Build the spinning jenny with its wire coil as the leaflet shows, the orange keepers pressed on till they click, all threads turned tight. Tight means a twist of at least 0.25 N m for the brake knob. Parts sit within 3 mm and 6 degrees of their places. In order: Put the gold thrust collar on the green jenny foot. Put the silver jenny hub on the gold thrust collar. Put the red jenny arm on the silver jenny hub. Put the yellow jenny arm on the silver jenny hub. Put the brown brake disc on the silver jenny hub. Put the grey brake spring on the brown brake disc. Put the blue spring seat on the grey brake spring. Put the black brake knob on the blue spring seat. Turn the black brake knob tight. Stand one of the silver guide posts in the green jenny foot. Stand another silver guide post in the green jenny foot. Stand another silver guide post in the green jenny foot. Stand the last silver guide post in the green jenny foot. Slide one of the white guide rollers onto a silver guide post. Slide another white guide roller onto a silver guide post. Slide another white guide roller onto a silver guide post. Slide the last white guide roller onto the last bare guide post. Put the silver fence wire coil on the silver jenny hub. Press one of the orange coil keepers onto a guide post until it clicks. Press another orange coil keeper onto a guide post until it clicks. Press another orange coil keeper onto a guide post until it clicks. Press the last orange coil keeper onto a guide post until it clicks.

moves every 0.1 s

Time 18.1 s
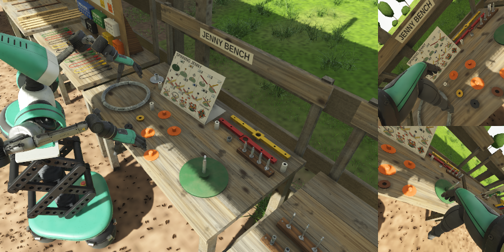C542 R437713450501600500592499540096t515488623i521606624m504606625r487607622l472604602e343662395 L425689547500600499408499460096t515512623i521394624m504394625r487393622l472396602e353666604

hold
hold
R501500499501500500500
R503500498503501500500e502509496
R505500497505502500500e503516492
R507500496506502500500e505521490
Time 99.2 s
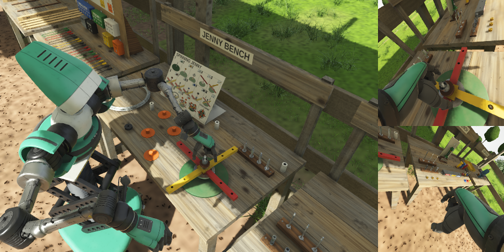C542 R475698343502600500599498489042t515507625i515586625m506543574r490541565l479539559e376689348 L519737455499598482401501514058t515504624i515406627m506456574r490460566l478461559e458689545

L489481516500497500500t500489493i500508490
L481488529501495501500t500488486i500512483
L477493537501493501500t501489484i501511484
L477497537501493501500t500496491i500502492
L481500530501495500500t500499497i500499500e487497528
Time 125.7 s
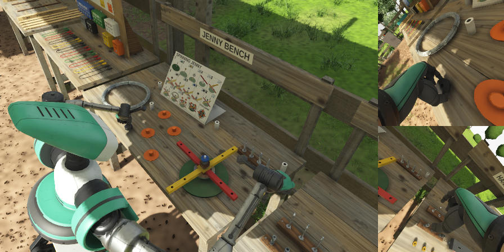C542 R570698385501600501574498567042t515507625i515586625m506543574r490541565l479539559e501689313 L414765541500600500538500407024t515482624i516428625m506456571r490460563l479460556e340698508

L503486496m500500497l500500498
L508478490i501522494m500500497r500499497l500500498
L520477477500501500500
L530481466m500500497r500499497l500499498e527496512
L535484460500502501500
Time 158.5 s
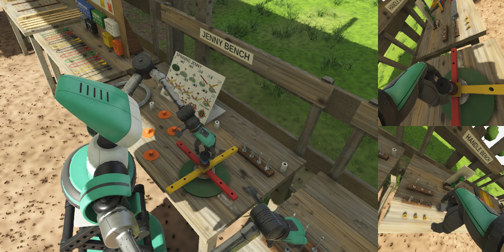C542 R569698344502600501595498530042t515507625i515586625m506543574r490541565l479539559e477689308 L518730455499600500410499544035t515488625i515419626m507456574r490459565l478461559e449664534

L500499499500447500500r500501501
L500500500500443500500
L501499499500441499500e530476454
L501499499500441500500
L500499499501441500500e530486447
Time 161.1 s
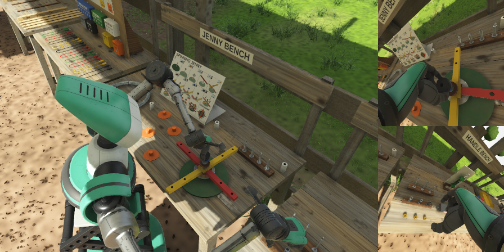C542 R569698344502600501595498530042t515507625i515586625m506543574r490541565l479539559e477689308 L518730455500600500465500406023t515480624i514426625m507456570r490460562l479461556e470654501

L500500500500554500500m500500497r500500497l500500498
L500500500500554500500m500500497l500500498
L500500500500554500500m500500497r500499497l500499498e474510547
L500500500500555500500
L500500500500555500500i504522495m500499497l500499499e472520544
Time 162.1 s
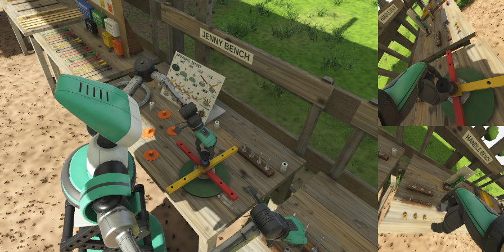C542 R569698344502600501595498530042t515507625i515586625m506543574r490541565l479539559e477689308 L518730455499600500423499564024t515480624i515427625m507455563r490458556l478458551e449670537

L500501500500547500500
L500501500500549500500
L500501500500552500500
L500501500500555501500e531521483
L500501500500555501500
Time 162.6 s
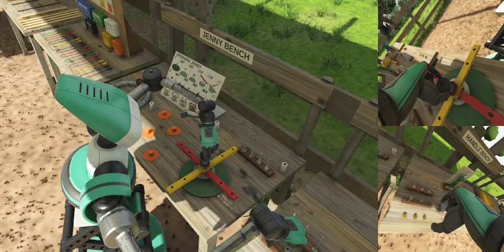C542 R569698344502600501595498530042t515507625i515586625m506543574r490541565l479539559e477689308 L518730455500600500501500600024t516480624i515427625m507455563r490458556l478458551e458683535

L500501499500556501500e537512469
L500501499501556500500
L499501499501556500500e535502459
L499501500501556500500
L500501500502556501500
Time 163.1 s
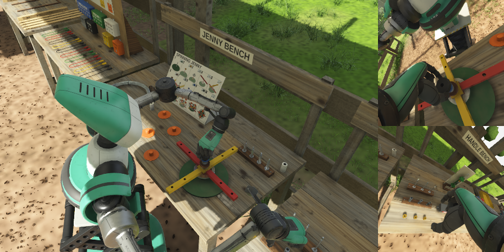C542 R570698344502600501595498530042t515507625i515586625m506543574r490541565l479539559e477689308 L518730455500600498582501557024t516480624i515427625m507455563r490458556l478458551e474686519

L500501499502549501500e522500461
L500500499502530500500
hold
hold
hold
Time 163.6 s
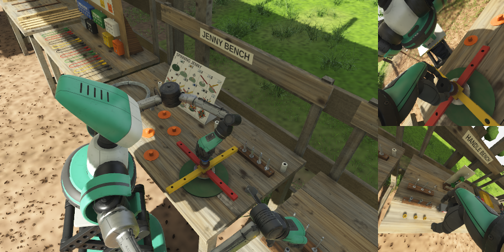C542 R569698344502600501595498530042t515507625i515586625m506543574r490541565l479539559e477690308 L518730455500600499597501525024t517480624i515427625m507455563r490458556l478458551e480686509

L500501500501499500500t499481496i502520495r500499500
L500501500501496500500t499491499i501509499
L500501500501487500500t500501500i500499500r500501500
L500501500500475500500r500501500e491499517
L500501500500460500500t501501500i500498500
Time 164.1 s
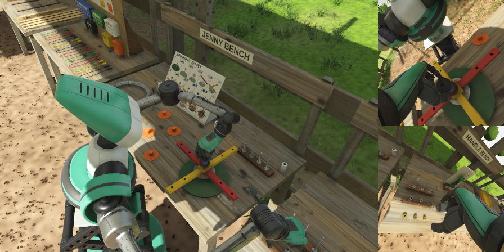C542 R570698344502600501595498530042t515507625i515586625m506543574r490541565l479539559e477689308 L519731454500600500588501548027t516482624i516424626m507455563r490458556l478458551e478686512

L500500501500449500500t501502500i500498500
L499500501500443500500t501504500i500497500e469498543
L499499501500441500500t500505500i499495500m500501505r500501502l500502504
L499498500500441499500i499496500m500501506r500501506l500501503e460488539
L499499500499441499500t499502500i500498500m500500506r500501505l501502506
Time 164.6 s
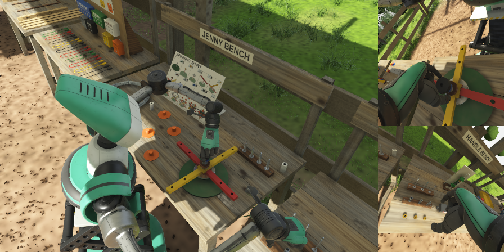C542 R570698344502600501595498530042t515507625i515586625m506543574r490541565l479539559e477689308 L519731455500600501509499600035t516488624i515419626m507456568r490459560l478459554e463684531

L499499500499442499500t499500500m499500506l500500503
Re500500499 L499499500499443499500m499500505r500500502l500500503e468474516
L500498499499448499500r500500502l500500502e475464505
L500498499499452499500m500500502r500500502
L499499500500454500500r500500502
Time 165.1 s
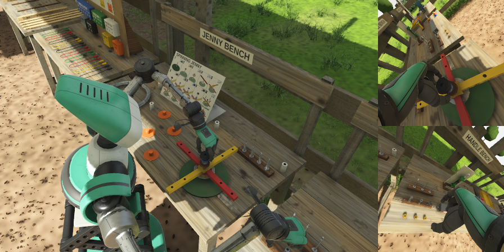C542 R569698344502600501595498530042t515507625i515586625m506543574r490541565l479539559e477689308 L518731455499600500426500568035t515487624i515419626m506456574r490460564l478460558e449671537

L500499500500454500500r500500502l500500501e499469485
L500499500500453500500r500500502e505466478
L500499499500449499500
L500499499500445499500l501501501e520469461
L500499499500442500500
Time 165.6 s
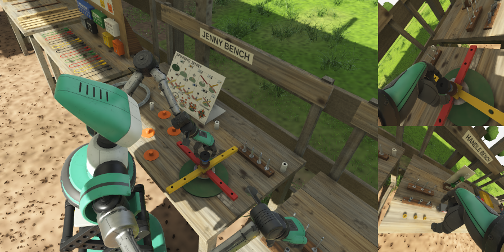C542 R569698344502600501595498530042t515507625i515586625m506543574r490541565l479539559e477689308 L518731455500600499401500487035t515487624i515419626m506456574r490460566l479461559e453656526

L501498500501441500500e528478448
L500499499501441500500
L500500499500441500500e526492448
L499500499500441501500
L499500499500441501500e522504456
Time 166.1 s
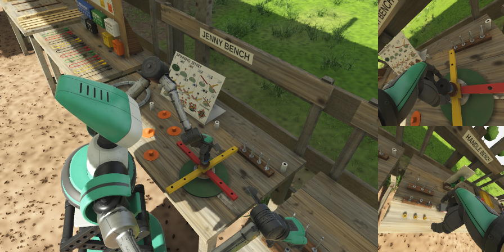C542 R569698344502600501595498530042t515507625i515586625m506543574r490541565l479539559e477689308 L519730455500600500459500409035t515487624i515419626m506456574r490460566l479461560e466650501

L498500499500441501500
L499500499500443501500
L499500500500460501500
L500500500500482501500
hold
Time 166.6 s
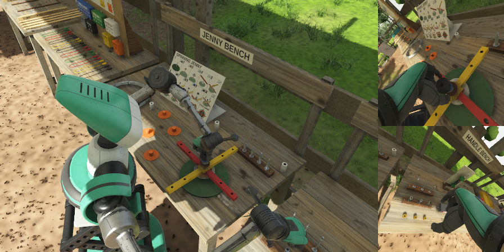C542 R570698344502600501595498530042t515507625i515586625m506543574r490541565l479539559e477689308 L519730455499600500525500403035t515487624i515419626m506456574r490460566l479461560e473655490

hold
hold
hold
L499499500500492499500t500498500i500501500
L499499500500486499500t500493500i500507500
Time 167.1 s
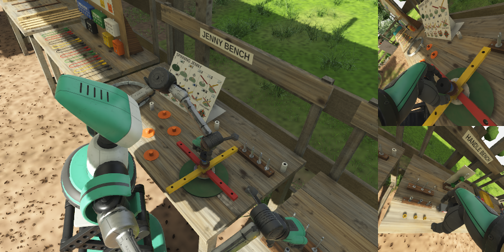C542 R570698344502600501595498530042t515507625i515586625m506543574r490541565l479539559e477689308 L518730455500600500531500405033t515487624i515419626m506456574r490460566l479461560e473655490

L499500500500488499500t500488500i500512500
L500501500499496500500t500496500i500505500
L500500500499507500500t500492498i501509498m500500499r500500499l500500499e497495499
L500500500500517500500t501479494i502522494m500500497r500500497l500500497
L499500500501533500500t503466489i505535488
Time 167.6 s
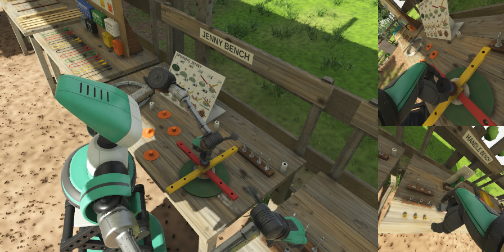C542 R570698344502600501595498530042t515507625i515586625m506543574r490541565l479539559e477689308 L518730455500600500528500404024t516480624i515426625m506456573r490460565l479461559e473654489

L500500500500546500500t503465488i505535487m500500497r500500497l501500497
L500500500500552500500t504464487i503537486m500500497r500500497l501499497
L501500500500554500500t509464487m500500497e481489530
L501499500500554500500t512464487m500500497r500500497l500500498
L500500500500554500500m500500497r500500497l500500498
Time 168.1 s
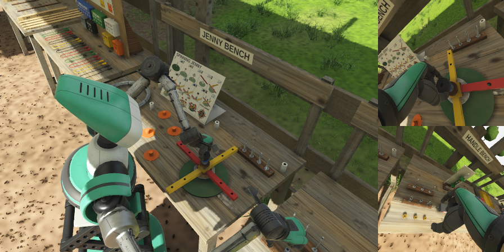C542 R570698344502600501595498530042t515507625i515586625m506543574r490541565l479539559e477689308 L518731455500600500437499422023t516479624i515427625m506456568r491460560l479460554e465650502

L500500500500554499500e477505544
L500500499500554499500t504463487m500500497r499499498l500499498
L500500499501554500500e474515546
L500500499501553500500
L500500499500552500500t502463487m500499498r500499499l500499499e477523538
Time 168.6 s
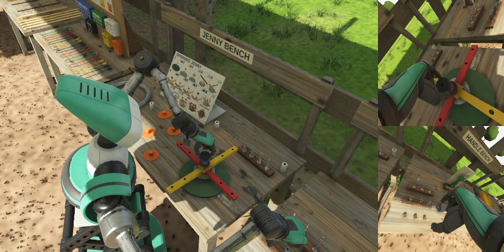C542 R570698344502600501595498530042t515507625i515586625m506543574r490541565l479539559e477689308 L518730455499600500400499495022t518479624i514427625m506456564r490459557l479459552e453656525

L500501499500550500500
L500501499500548499500
L500501499500546499500t502463487r500498499
L500501499499538499500e501531515
L500501499499522500500
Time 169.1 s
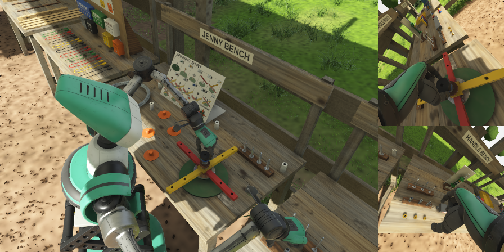C542 R570698344502600501595498530042t515507625i515586625m506543574r490541565l479539559e477689308 L518730455500600499430501571023t518479624i514427625m506455563r490457556l478458551e448669537

hold
Lt499463487
hold
L499501499500501500500
L499501499500507500500
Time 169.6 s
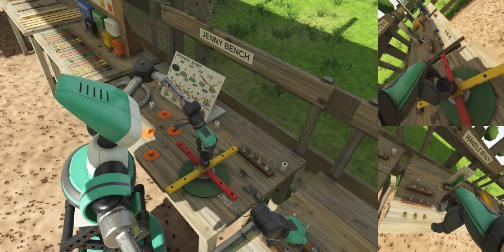C542 R569698344502600501595498530042t515507625i515586625m506543574r490541565l479539559e477689308 L518730455500600499432501573023t518479624i514427625m506455563r490457556l478458551e449671538

L499501499500514500500
L499501499500523500500
L499501498500530500500t498463487
L499501498500524500500
L499501498500512500500
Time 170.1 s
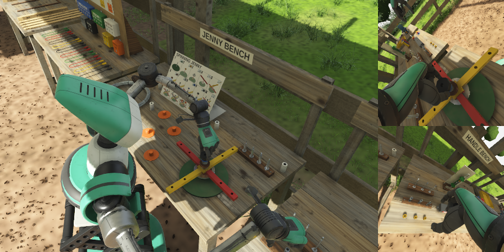C542 R570698344502600501595498530042t515507625i515586625m506543574r490541565l479539559e477689308 L518730455500600500461501592023t518479624i514427625m506455563r490457556l478458551e452678538

hold
hold
hold
L499501499500509501500t497463487
L499501499500517501500
L499501498500526500500
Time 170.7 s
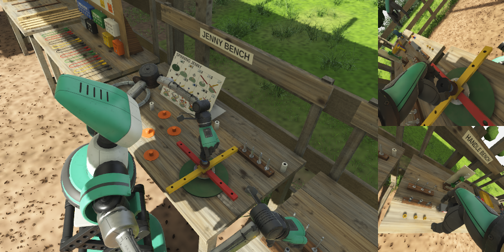C542 R569698344502600501595498530042t515507625i515586625m506543574r490541565l479539559e477689308 L518730455500600500473500596023t518479624i514427625m506455563r490457556l478458551e454680537

L499501498500530500500e518509489
L500501499500522500500
Lt496463487i506537486
hold
L498501499500502501500
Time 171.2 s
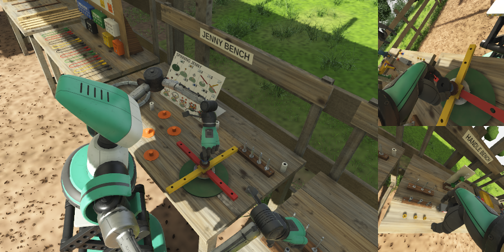C542 R570698344502600501595498530042t515507625i515586625m506543574r490541565l479539559e477689308 L519730455501600500500500600023t519480624i517427625m506455563r490457556l478458551e459682534

hold
hold
Lt495480495i501519495
L497500499t500499500i499500500
Lt500501500i500499500
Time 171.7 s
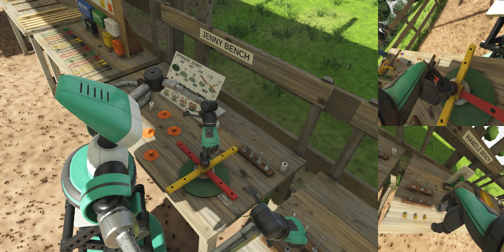C542 R570698344502600501595498530042t515507625i515586625m506543574r490541565l479539559e477689308 L519730455500600499500501600025t519480624i516426625m506455563r490457556l478458551e459682534

Lt500501500i501499500
L498499499t500501500i501499500
L499498499500497500500t500502500i501498500
L500498500500478500500t499509500i500491500m500501504r500502504l500500502
Re500501500 L500498501500458500500t497511499i499490500m500501506r500501503l500501503e475482513
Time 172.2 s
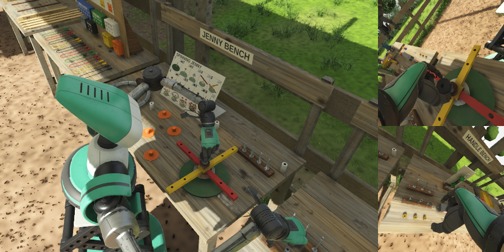C542 R570698344502600501595498530042t515507625i515586625m506543574r490541565l479539559e477689308 L518730454500600500482500598035t519488625i517419626m506456565r490458558l478459552e457681535

L499498501500449499500t497507500i498494500m500500506r500502507l501502506
L499498500499451499500t497502500m500500506
L499499499499454499500t499499500m500500505r500500504l500500503e486470496
L500499499499455500500t499498500m500501504r500500502l500500502
L500499499500455500500r500500502l500500502
